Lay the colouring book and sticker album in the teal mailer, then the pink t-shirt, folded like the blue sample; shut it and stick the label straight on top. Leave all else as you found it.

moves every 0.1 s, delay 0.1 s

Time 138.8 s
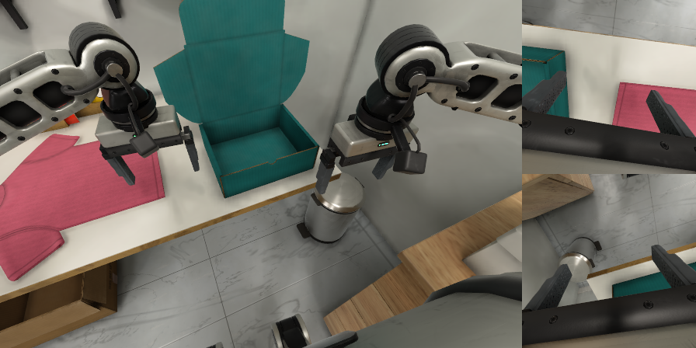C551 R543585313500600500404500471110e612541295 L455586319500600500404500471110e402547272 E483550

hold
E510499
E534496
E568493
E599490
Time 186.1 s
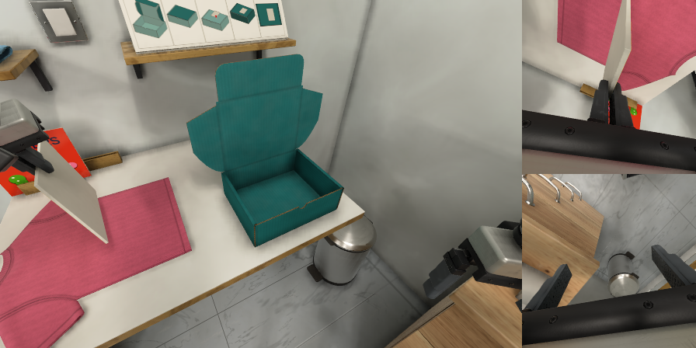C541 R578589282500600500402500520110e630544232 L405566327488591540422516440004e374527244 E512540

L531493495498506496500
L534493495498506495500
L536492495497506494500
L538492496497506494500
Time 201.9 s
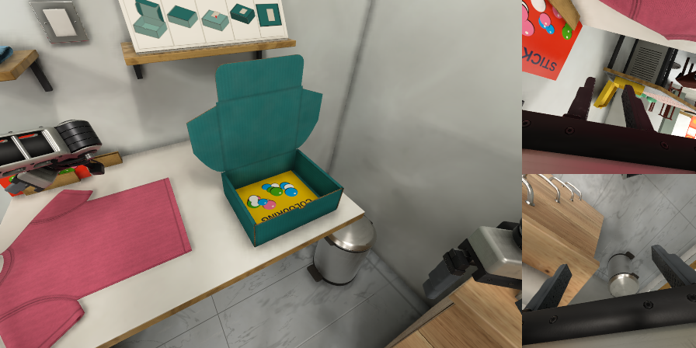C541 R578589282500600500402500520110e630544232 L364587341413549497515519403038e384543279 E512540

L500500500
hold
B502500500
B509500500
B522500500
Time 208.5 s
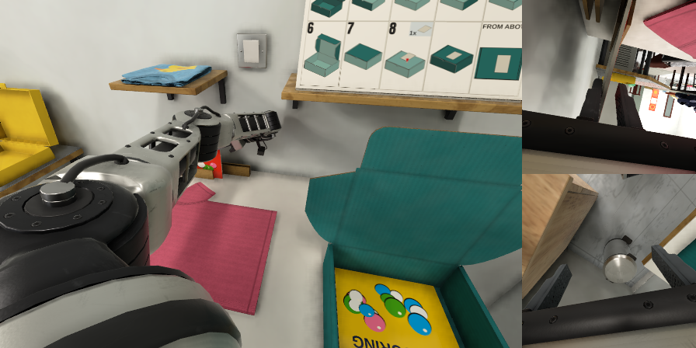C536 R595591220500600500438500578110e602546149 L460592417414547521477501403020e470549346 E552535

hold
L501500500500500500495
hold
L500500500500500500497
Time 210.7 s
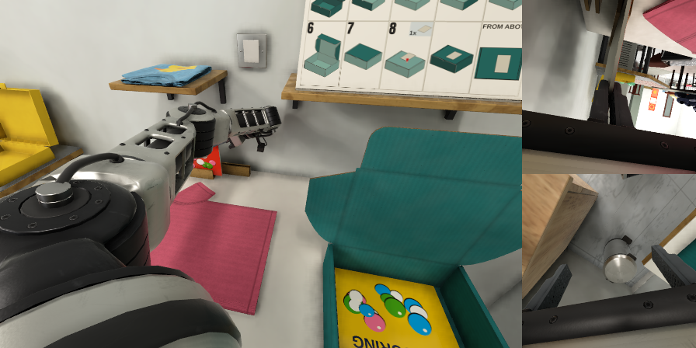C536 R595591220500600500438500578110e603546149 L459589417415548521477501403005e467547346 E552535

L500494501502501501500
L501494500
L500494500
L500494500
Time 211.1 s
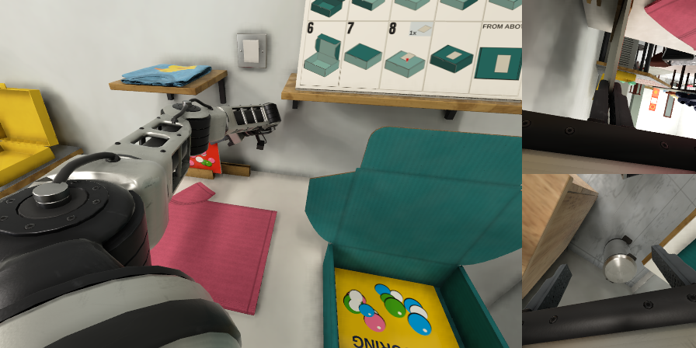C536 R595591220500600500438500578110e603546149 L459586416415547522476502403005e466545346 E552535

L500494500
L500494500501502500500e494493501
L500494500
L500494500
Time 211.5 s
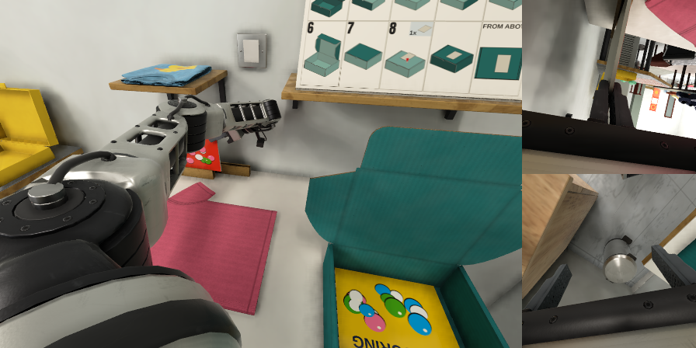C536 R595591220500600500438500578110e603546149 L459583416415547522476502403005e464543347 E552535

L500494500
L499496499
L500498499
L500499500
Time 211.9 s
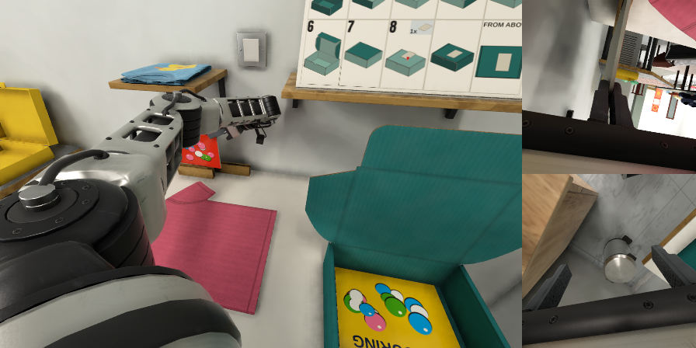C536 R595591220500600500438500578110e603546149 L459581416415547524474503403005e462541347 E552535

hold
hold
L500500494501502501500
L498499487502504500500
L496498481503505499500
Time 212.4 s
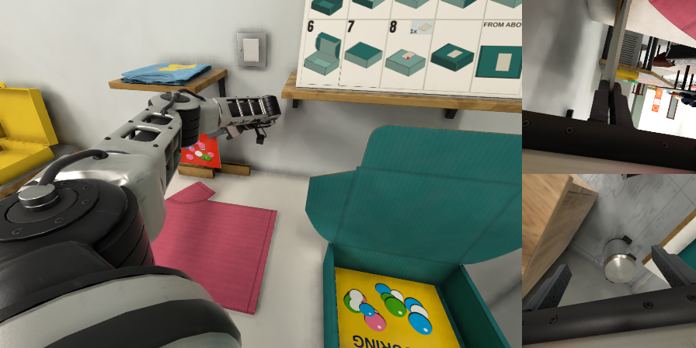C536 R595591220500600500438500578110e603546149 L459581415415547525473503404005e461541346 E552535

L496498477503505499500
L496498475503506498500
L496498475504507497500
L497497477504508496500
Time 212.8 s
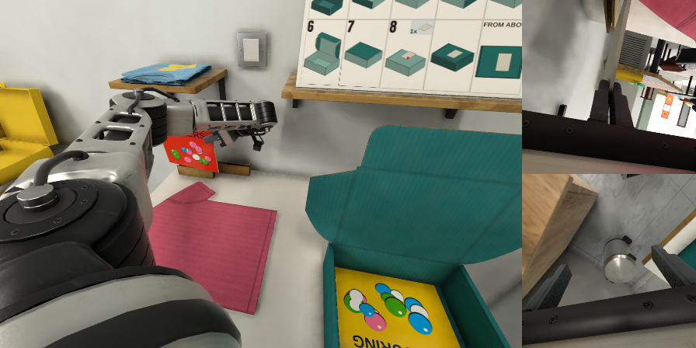C536 R595591220500600500438500578110e603546149 L458580405419547535464509407005e446540343 E552535

L498497480503507495500
L498497481503507494500
L499498482503507494500
L499497482503505493500
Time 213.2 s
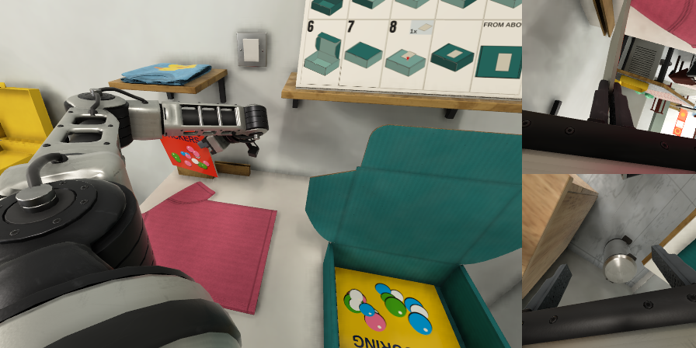C536 R595591220500600500438500578110e603546149 L457579396428551547455517413005e433538337 E552535

L499497482502504492500
L499497482501504491500
L499497483501504492500
L500497486501503494500
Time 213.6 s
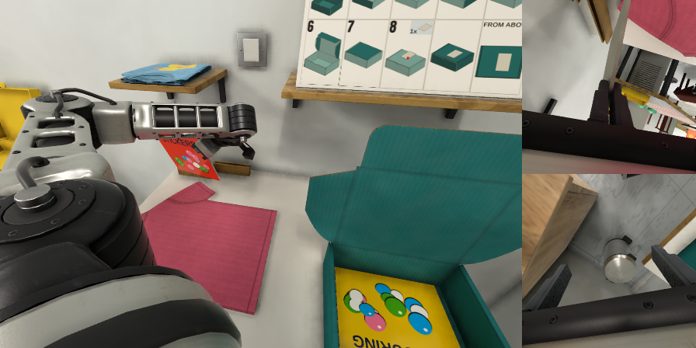C536 R595591220500600500438500578110e603546149 L456578388439558554451526417005e423537331 E552535

L500498490501502495500
L500499495
hold
hold
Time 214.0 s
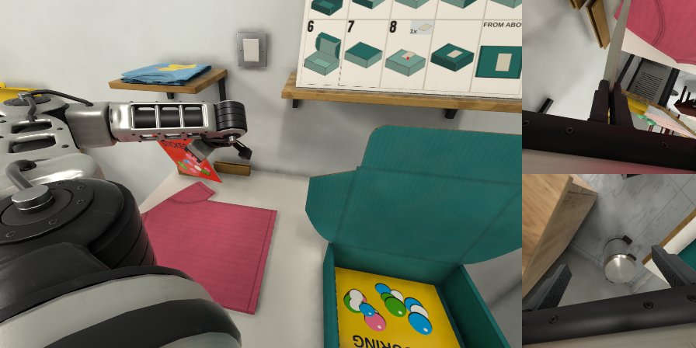C536 R595591220500600500438500578110e603546149 L456577383446562557450531419005e419537327 E552535

B498500500
B491500500
B478500500
B463500500
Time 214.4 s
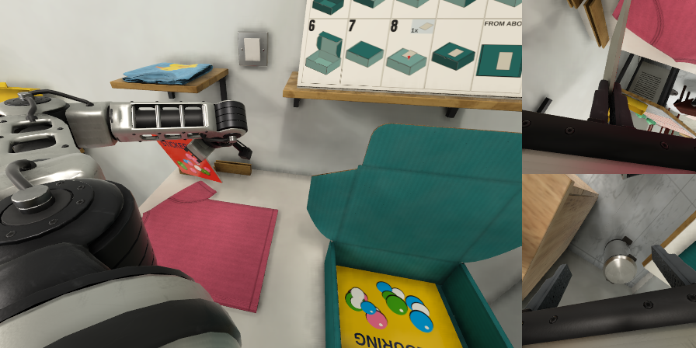C536 R595591219500600500438500578110e602546148 L456577383445562557450530419005e418537327 E552535

B452500500
B446500501
B445500501
B450500500
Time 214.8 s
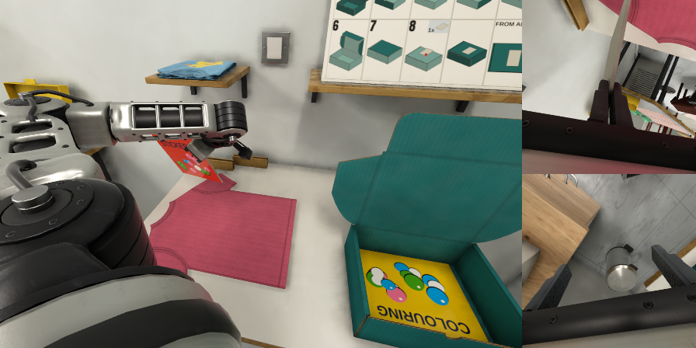C536 R595591220500600500438500578110e605546151 L456577383446562557450531419005e421537329 E552535

B459500500
B472500500
B488500500
hold
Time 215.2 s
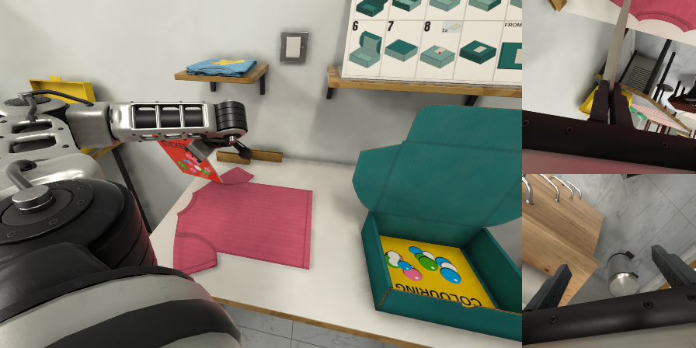C536 R595591220500600500438500579110e603546149 L457577383446562557450531419005e419537328 E552535

hold
hold
hold
hold
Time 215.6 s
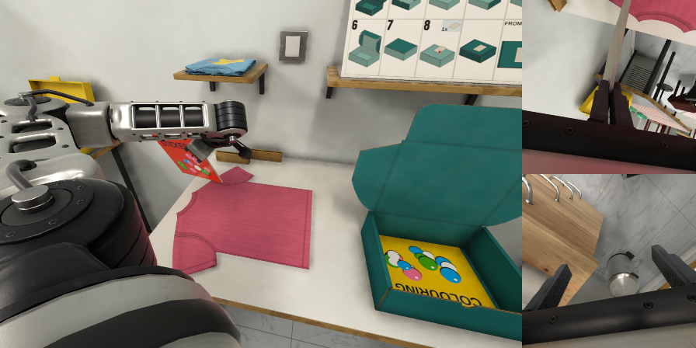C536 R595591220500600500438500578110e603546149 L456577383446562557450531419005e419537327 E552535

hold
E486502
E459505
E426509
E399513
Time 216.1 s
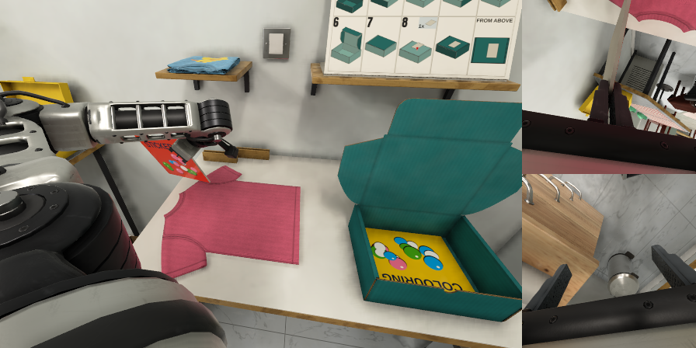C537 R595590229500600500431500572110e610546159 L442577378440562551458531415005e410537319 E546536

E386514
E391514
E414511
E448506
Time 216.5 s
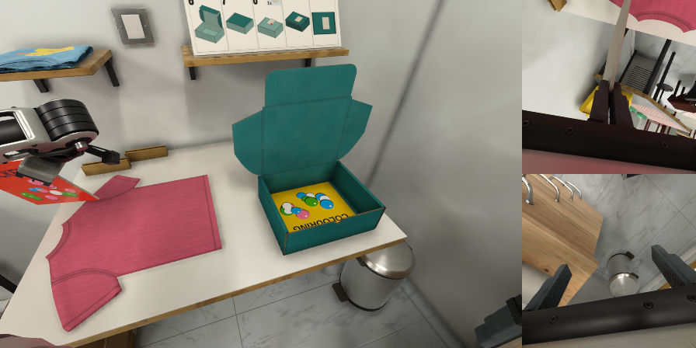C540 R584589271500600500406500533110e629545216 L380575335423562519501531405005e378535267 E519539

hold
hold
hold
hold
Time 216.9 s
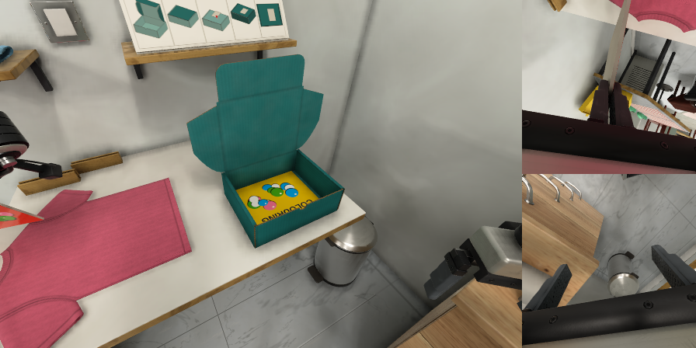C541 R578589282500600500402500520110e630544232 L367575318422562509514531406005e374535251 E512540

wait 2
L503499502502500499500
L506499504504499498500
L508498505505499497500
L509498505506499496500
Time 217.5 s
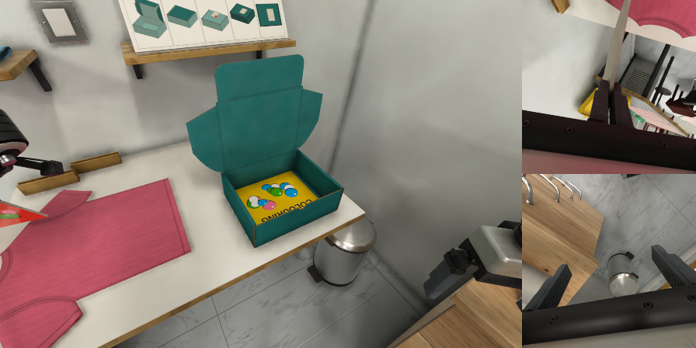C541 R578589282500600500402500520110e630544232 L369575319423563510515534407005e374535251 E512540

L511498506507499496500
L513497507508498495500
L516497507509498494500
L517496507510497493500
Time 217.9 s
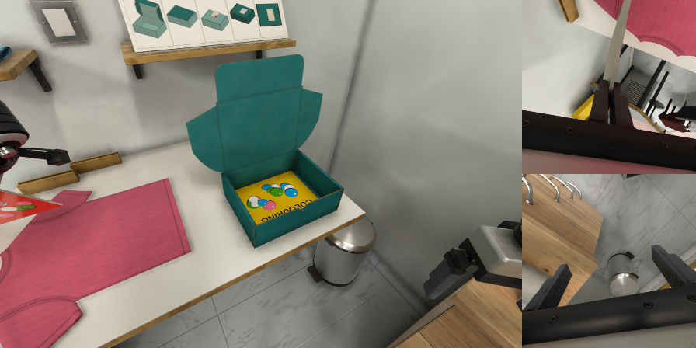C541 R578589282500600500402500520110e630544232 L374574322428567516521543412005e374535252 E512540

L519496507510496492500
L521496506510496491500
L522495505510496491500
L522495505509495491500
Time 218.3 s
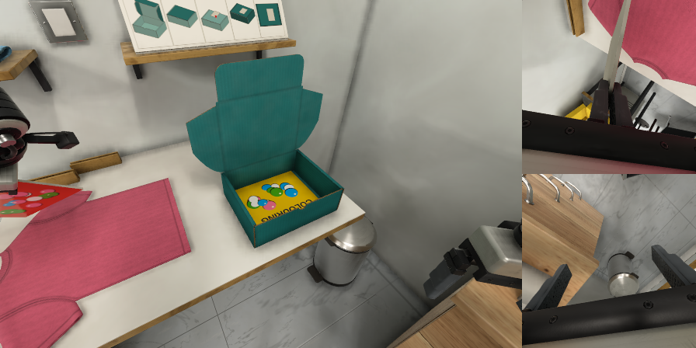C541 R578589282500600500402500520110e630544232 L384572325437574524533554422005e375535255 E512540

L523496504509495491500
L524496503508495490500
L525496503508494490500
L526496502508494490500
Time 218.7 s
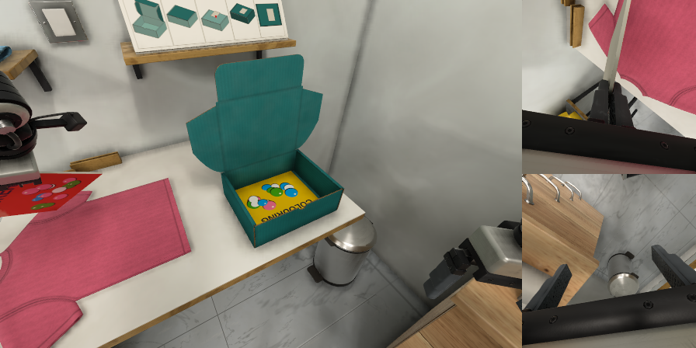C541 R578589282500600500402500520110e630544232 L393570327445579528546556431005e375535257 E512540

L527496501507494490500
L527497501506494489500
L528497500505493489500
L528497499505493489500
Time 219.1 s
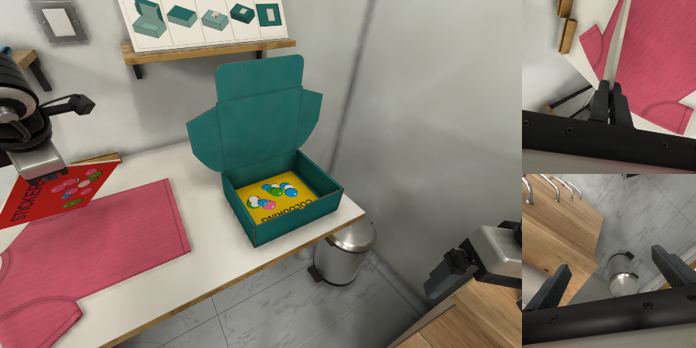C541 R578589282500600500402500520110e630544232 L405569327456584532561554443005e376534262 E512540

L529497498505492489500
L530496497504492489500
L530496496503492489500
L530496496503492489500
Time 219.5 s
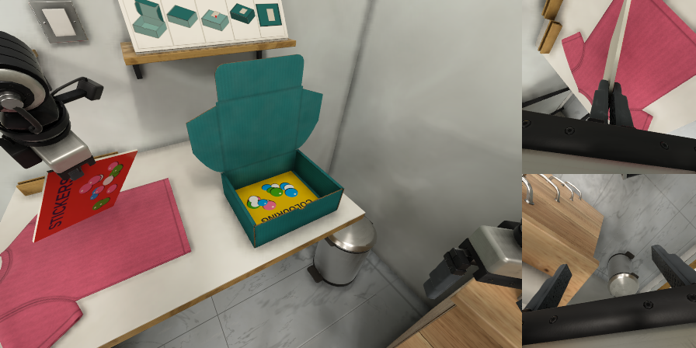C541 R578589282500600500402500520110e630544232 L420567326468589533578544456005e379533269 E512540

L530495495503491490500e506495514
L531494494503491490500e507493515
L532494494503491489500e508493515
L531494494502491489500
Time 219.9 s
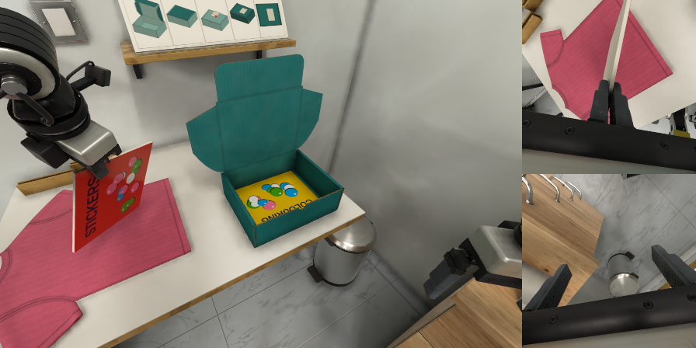C541 R578589282500600500402500520110e630544232 L432565324477591533588534468005e381531274 E512540

L531493493502491490500
L532494493502490490500
L532493495503490490500
L532492496503491490500
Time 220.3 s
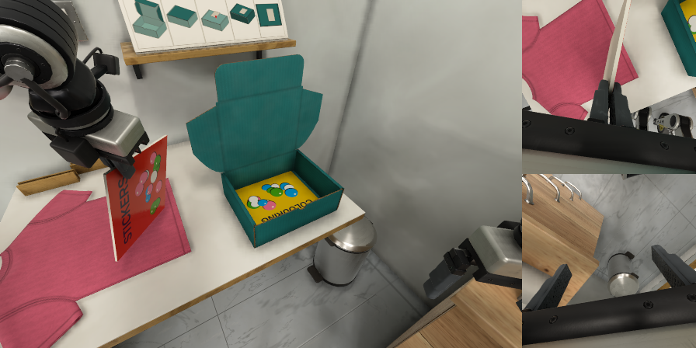C541 R578589282500600500402500520110e630544232 L448562321488593534597519484005e387528284 E512540

L532491498504492489500
L531491500505492489500
L529490502506492490500
L526490504507492490500
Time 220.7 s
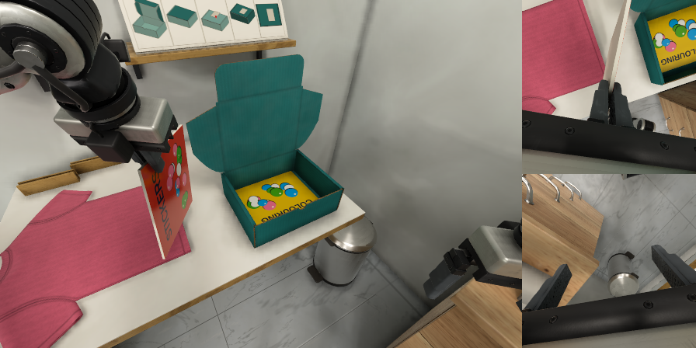C541 R578589282500600500402500520110e630544232 L460558320497592539600505496005e392526290 E512540

L523490506507492490500e508492508
L521490508507493490500e508493507
L521490508506493490500
L521491509506493489500
